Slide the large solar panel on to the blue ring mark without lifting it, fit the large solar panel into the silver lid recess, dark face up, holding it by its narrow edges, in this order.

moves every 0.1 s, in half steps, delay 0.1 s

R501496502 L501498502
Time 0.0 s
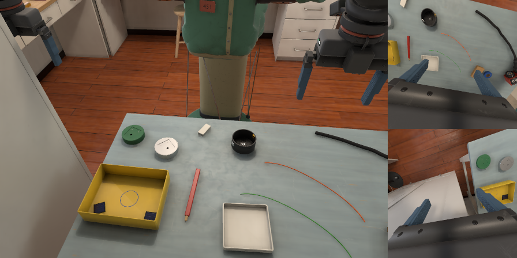C545 R393584400500600500598500480110e337548513 L562581350500600500598500480110e666543422

L496500501
L486504499500500500492
R503498503 L469512494
L451520488500498500487
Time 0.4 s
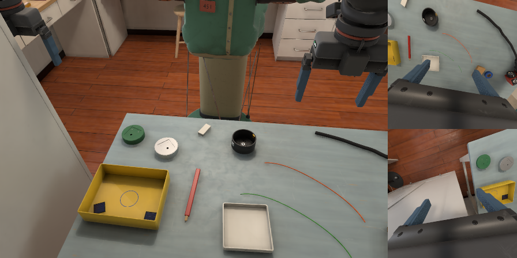C545 R393583400500600500598500480110e337547513 L560582350500600500598500480102e665543421

L431528482
L415536479498500501488e427504449
L407540478498500501500e417504447
L407538478500498500488e411508446
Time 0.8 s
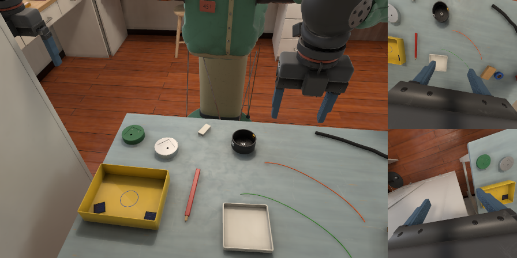C545 R393584400500600500598500480110e337548512 L543590345500600500598500481077e653543413

L407538478e411514449
L410538479498498501488e408516451
L410540479e408520454
L408538477498498501488e405524457
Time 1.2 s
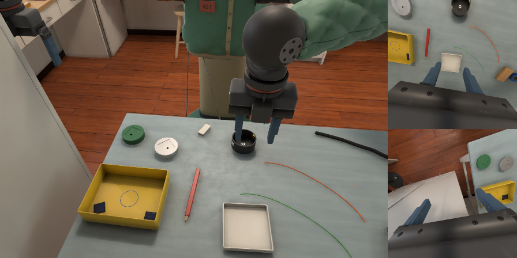C545 R392584400500600500598500480110e336548513 L522599340501600500598500482053e636544403

L411542477e399524459
L408544477498500501488e397526463
L411542477
L413544479498498501488
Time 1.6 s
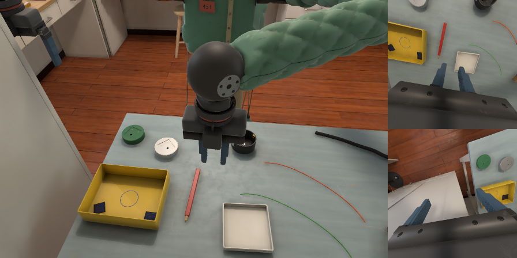C545 R392584400500600500598500480110e337547513 L501609334500600500599500483029e616548395

L411548477
L414548478498498501490
L417550481
L426550483498500501495e402538488
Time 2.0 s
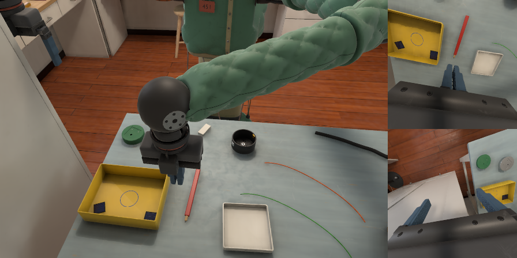C545 R392584400500600500598500480110e337547513 L482620329500600500599500484004e596554390

L439548486
L451542488498498501500
R504496502 L465538490
L475534495
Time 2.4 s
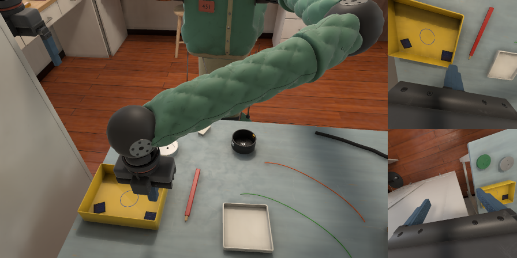C545 R392584400500600500598500480110e337547513 L468631326500600500599500485000e581560388

L487524497
L494514499
L498504501
hold
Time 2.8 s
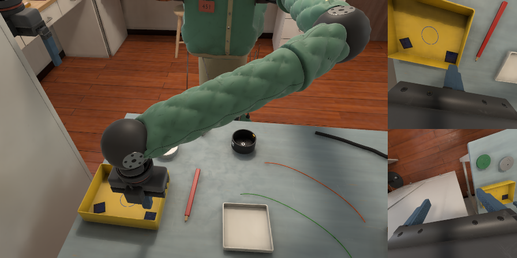C545 R393584400500600500598500480110e337547512 L465636325500600500599500485000e576564388

hold
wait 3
L504496502
L505494503
hold
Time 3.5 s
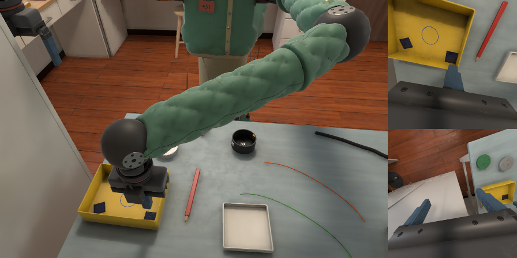C545 R393584400500600500598500480110e337547512 L465636325500600500599500485000e576564388

hold
hold
L500506503
L498518501
L496536501
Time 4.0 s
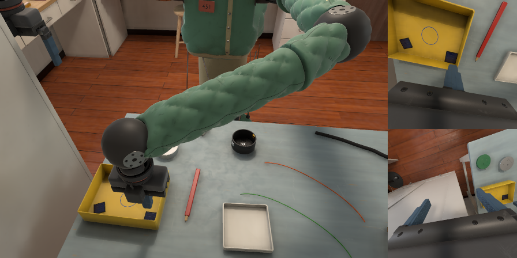C545 R393584400500600500598500480110e337547512 L465636325500600500599500485000e576564388

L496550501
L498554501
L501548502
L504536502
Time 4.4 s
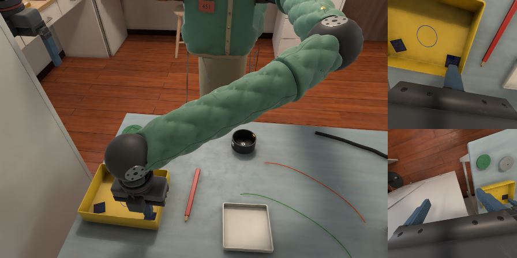C545 R393584400500600500598500480110e337547512 L464647325500600500599500485000e574570388

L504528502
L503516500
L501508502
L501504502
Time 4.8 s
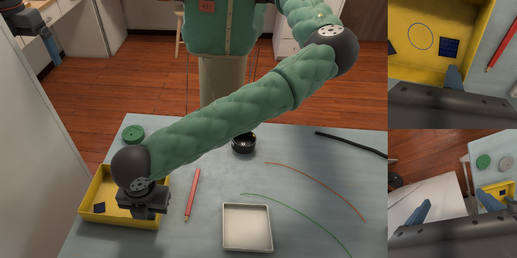C545 R393584400500600500598500480110e337547512 L464654325500600500599500485000e573574387

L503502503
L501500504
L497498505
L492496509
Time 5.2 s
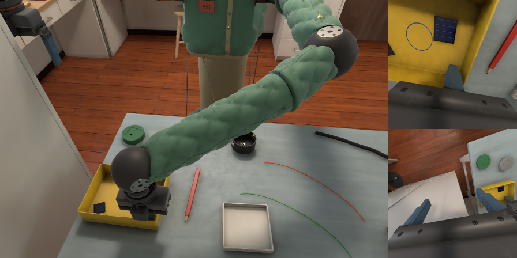C545 R393584400500600500598500480110e337547512 L464655325500600500599500485000e573575387

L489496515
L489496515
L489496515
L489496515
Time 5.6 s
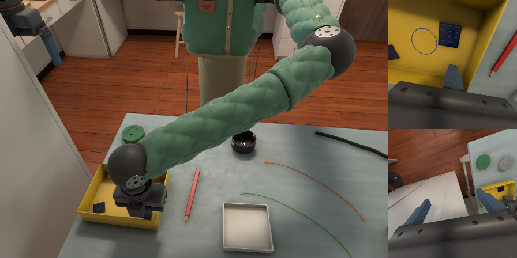C545 R393584400500600500598500480110e337547512 L462655327500600500599500485000e572575387

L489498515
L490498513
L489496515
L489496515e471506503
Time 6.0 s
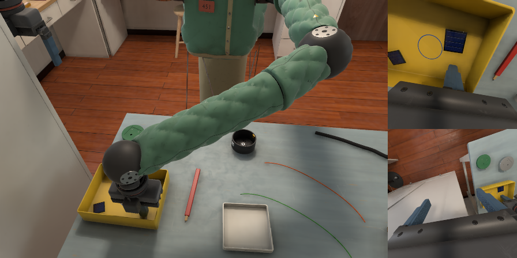C545 R393584400500600500598500480110e337547512 L459655330500600500599500485000e570575388

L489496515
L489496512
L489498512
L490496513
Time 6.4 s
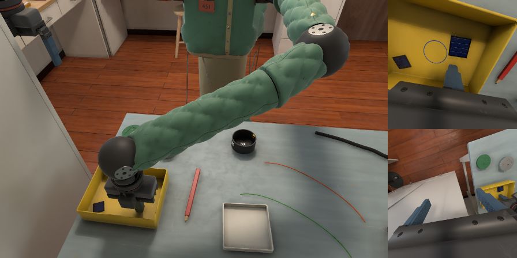C545 R393584400500600500598500480110e337547512 L456655333500600500599500485000e568573388

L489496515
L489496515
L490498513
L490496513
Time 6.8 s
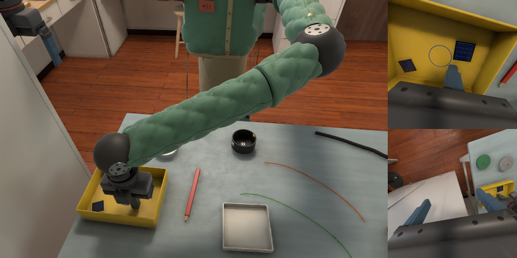C545 R393584400500600500598500480110e337547512 L453655335500600500599500485000e566573388

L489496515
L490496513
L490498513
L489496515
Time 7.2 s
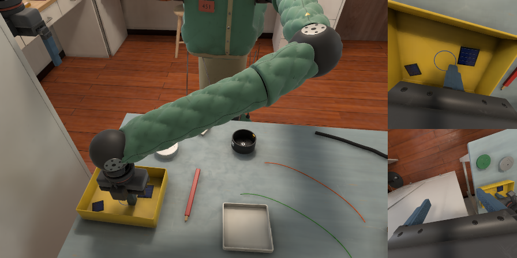C545 R393584400500600500598500480110e337547512 L450655338500600500599500485000e565573388

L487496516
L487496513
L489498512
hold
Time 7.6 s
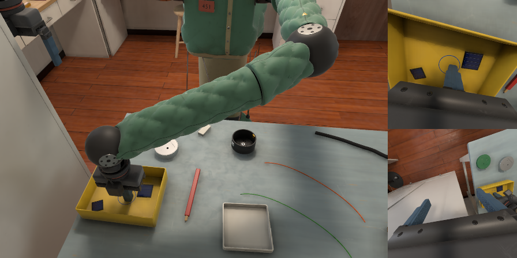C545 R393584400500600500598500480110e337547512 L447655341500600500599500485000e563573389

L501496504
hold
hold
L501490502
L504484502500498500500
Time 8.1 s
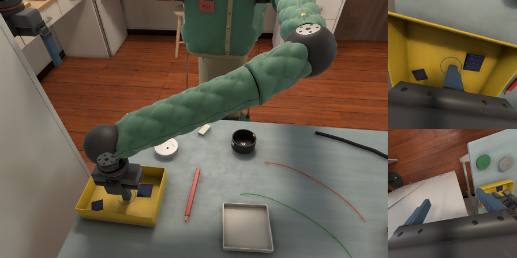C545 R393584400500600500598500480110e337547512 L446655341500600500599500485000e562573389

L512478505500496500500
L520476509500496500500
L533482515500496500500
L542494520500496500500
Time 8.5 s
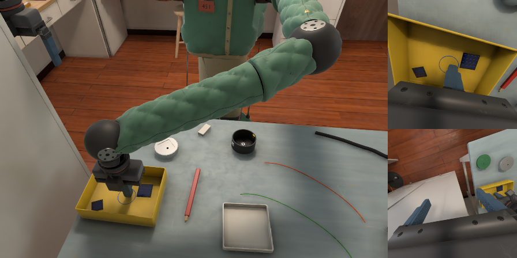C545 R393584400500600500598500480110e337547512 L448651342500600500599500487000e565571388

L542500517500494500500
L536502515500494500500
L520508509500496500500
L509514505
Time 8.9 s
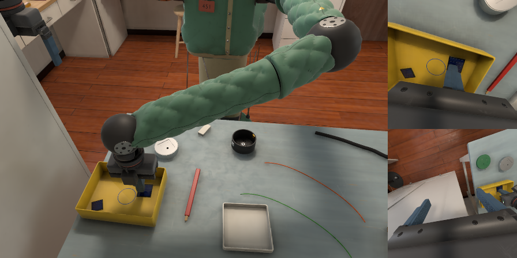C545 R393584400500600500598500480110e337547512 L456652346500600500600500491000e574570388

L505512503
L504506502
L503502500
L501502502
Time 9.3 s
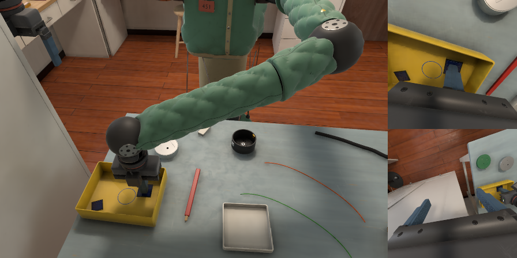C545 R392584400500600500598500480110e337547512 L457654346500600500600500492000e575571387

L498502501
L494502499
L490502498
L487502497
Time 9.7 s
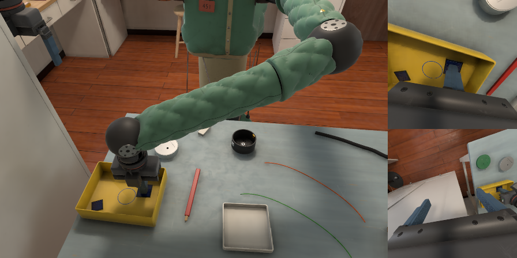C545 R393584400500600500598500480110e337547512 L457654346500600500600500492000e574571387

L485502497
L485502497
L485502497
L486502496500498500500
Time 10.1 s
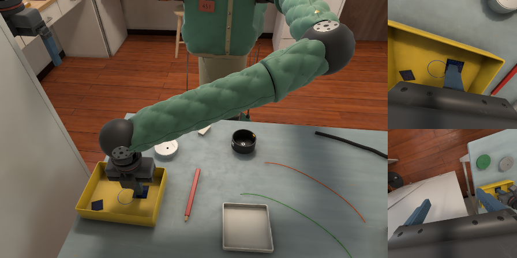C545 R393584400500600500598500480110e337547512 L453654345500600500600500492000e570572388

L485502497
L485502497e465508505
L486502499e464512504
L485502497e464518504
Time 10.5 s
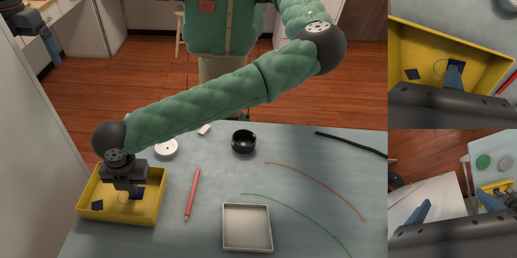C545 R393584400500600500598500480110e337547512 L450654344500600500600500493000e566572388

L486502496
L485502497
L486502499
L486502496
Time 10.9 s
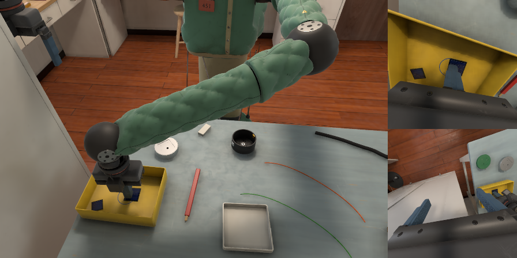C545 R393584400500600500598500480110e337547512 L446654343500600500600500493000e562572389

L493502498
hold
hold
L497502500
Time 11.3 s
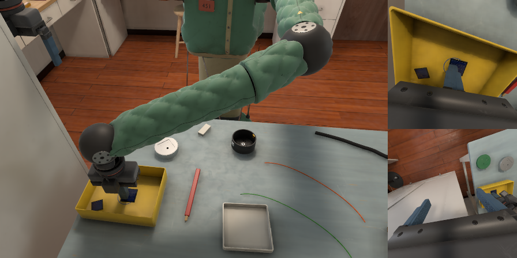C545 R393584400500600500598500480110e337547512 L444655342500600500600500493000e560573389

L492502499
L492502499
L493500501
L497496500
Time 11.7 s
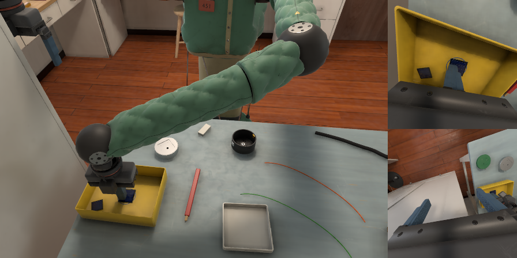C545 R393584400500600500598500480110e337547512 L443654342501600500600499493000e558573389

L501492502500500500540
L508488504498502501540
L514488504498502501540
L518490503500502500540
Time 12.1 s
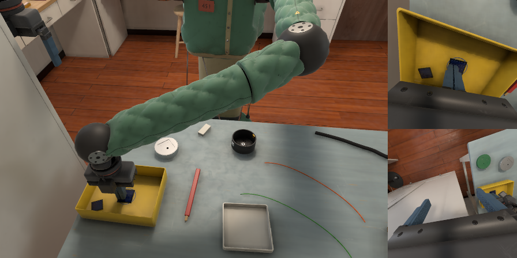C545 R392584400500600500598500480110e337547512 L443654342500600500600500492012e558573389

L517496504501502502529
L509502505
L504506502
L501504502
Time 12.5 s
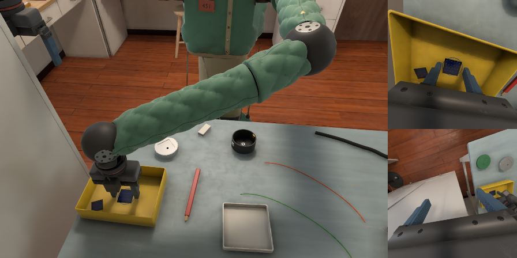C545 R393584400500600500598500480110e337547512 L445654342500600500600500491052e562572389

L501502502
hold
hold
L504496502
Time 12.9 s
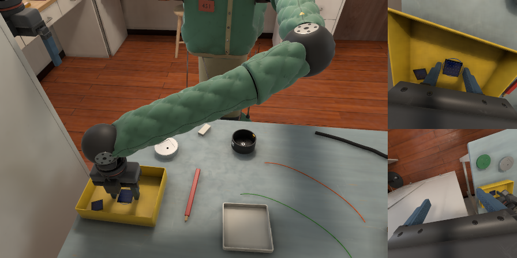C545 R393584400500600500598500480110e337547512 L445655342500600500600500491052e561573389

hold
L501496502500500500482
L501496502
hold
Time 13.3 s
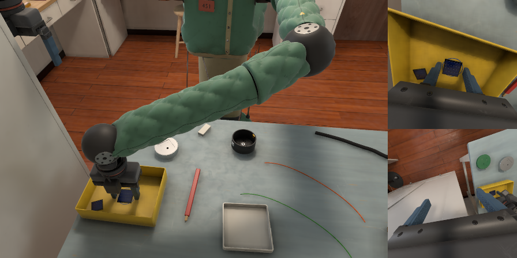C545 R393584400500600500598500480110e337547512 L445655342500600500600500491049e561573389

hold
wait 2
L503488503
L503476503500496500500
L503454503500488500500
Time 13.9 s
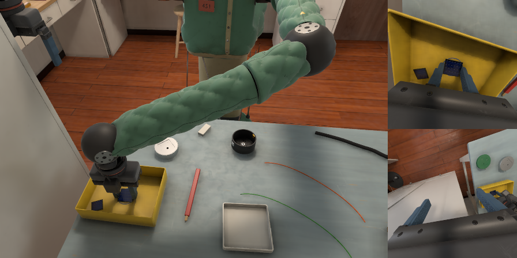C545 R393584400500600500598500480110e337547512 L445654342500600500600500491039e561573389

L505438506500482500500
L519428526500478500500
L534432550500478500500
L544456572500476500500e547464500
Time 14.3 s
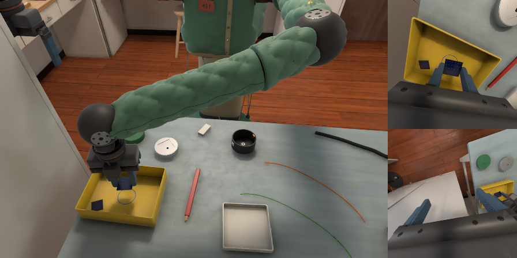C545 R392584400500600500598500480110e337547512 L448641346500600500600500505039e565566389

L553484586500472500500e551478499
L557498591502472499500e554488500
L555500589503472500500
L549502581503472500500
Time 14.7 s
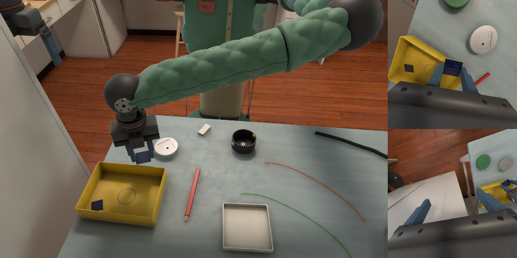C545 R393584400500600500598500480110e337547512 L459638364500600499597500525039e579557389

L544504572502474499500
L538504562502476499500
L532506551500476500500
L525508539500480500500
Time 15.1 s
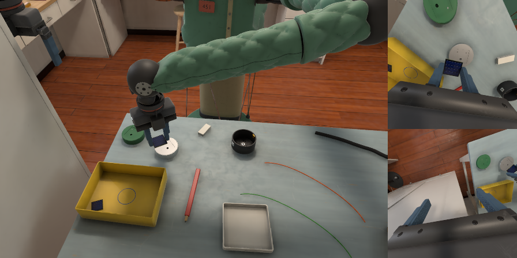C545 R393584400500600500598500480110e337547512 L467639378500600500590500544039e590555389

L519510529500484500500
L511510517
L505508506
hold
